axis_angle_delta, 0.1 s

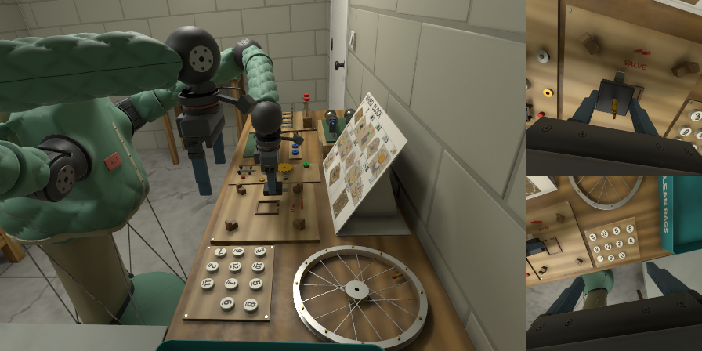R 609 -422 279, 0 0 -100, 0 -100 0, 110. L 685 -118 70, 1 0 -100, 3 -100 0, 55. Base. Camera 779 -947 559, -13 87 -48, 99 10 -8

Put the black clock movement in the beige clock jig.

right position: 0.0 0.0 0.0; rotation: -0.02 1.00 -0.05 0.1
left position: -1.6 -2.7 -1.5; rotation: -0.46 0.16 -0.87 0.5; gripper: 4.5
base: 0.0 0.0 0.0
